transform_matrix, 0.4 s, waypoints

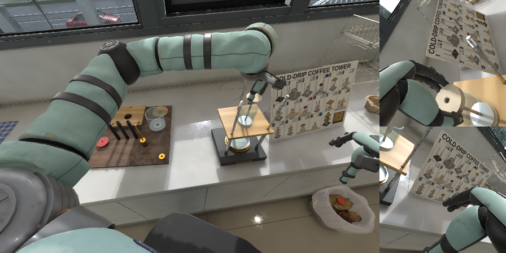R 398 -227 1053, 0 0 -100, 100 0 0, 81, tips 13 -10 103, 18 89 104, 3 90 105. L 543 -13 1073, 0 0 -100, -94 35 0, 41, tips 13 -13 104, 20 -66 106, 5 -67 105. Base. Head 22 45. Camera 123 30 1383, 58 27 -77, 37 -93 -4
right matrix: 0.001 1.000 -0.001 0.398 1.000 -0.001 0.004 -0.227 0.004 -0.001 -1.000 1.053; gripper: 0.081; thumb: 0.013 -0.010 0.103; index: 0.018 0.089 0.104; middle: 0.003 0.090 0.105
left matrix: -0.348 -0.938 0.000 0.543 -0.938 0.348 -0.003 -0.013 0.003 -0.001 -1.000 1.073; gripper: 0.041; thumb: 0.013 -0.013 0.104; index: 0.020 -0.066 0.106; middle: 0.005 -0.067 0.105
base: 0.000 0.000 0.000
head: 0.386 0.781

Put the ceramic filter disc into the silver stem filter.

right matrix: 0.001 1.000 -0.001 0.398 1.000 -0.001 0.003 -0.227 0.003 -0.001 -1.000 1.053
left matrix: -0.348 -0.938 0.000 0.542 -0.938 0.348 -0.003 -0.013 0.003 -0.001 -1.000 1.063; gripper: 0.026; thumb: 0.014 -0.032 0.100; index: 0.019 -0.056 0.104; middle: 0.005 -0.057 0.103
